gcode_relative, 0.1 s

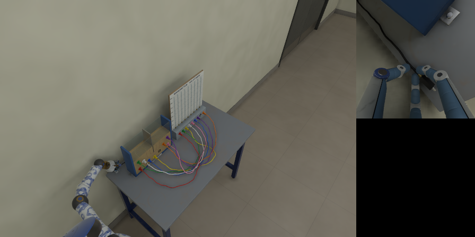R 605 -410 22, 8 -49 -86, -15 85 -50, 13, tips 0 -22 147, 9 5 147, -10 5 147. Base. Camera -545 74 1768, 47 -50 -72, -75 -66 -3

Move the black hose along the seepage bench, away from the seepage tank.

G91 G1 X0.4 Y1.5 Z4.9 A0.0 B0.0 C0.0 S0.0
M100 (index) -3.0 -2.3 -0.8
M100 (middle) 4.4 -2.1 -1.3
